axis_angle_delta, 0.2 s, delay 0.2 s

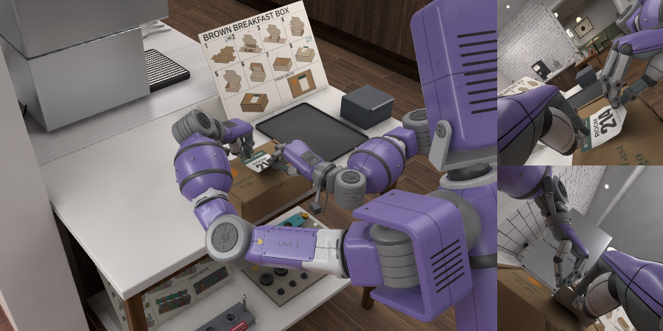R 548 91 972, 78 7 -62, 61 13 79, 0, tips 15 44 123, 21 53 125, 3 51 125, -11 44 119. L 622 127 972, 8 -30 -95, -23 92 -31, 0, tips 14 -42 123, 22 -51 126, 4 -50 125, -13 -51 122. Base. Camera -300 754 1783, 66 -45 -60, -58 -82 -2

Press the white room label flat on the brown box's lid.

right position: 0.0 0.0 -0.1; rotation: -0.17 0.59 -0.79 0.1; thumb: 0.5 3.5 -2.1; index: -0.2 -2.5 -1.4; middle: 0.2 -1.7 -1.1; ring: 0.0 -0.1 0.0
left position: 0.3 -2.6 -2.1; rotation: -0.58 -0.75 0.32 0.1; thumb: 0.1 -0.1 -0.1; index: 0.0 0.2 0.0; middle: 0.0 0.0 0.0; ring: 0.0 -0.1 0.0
base: 0.0 0.0 0.0
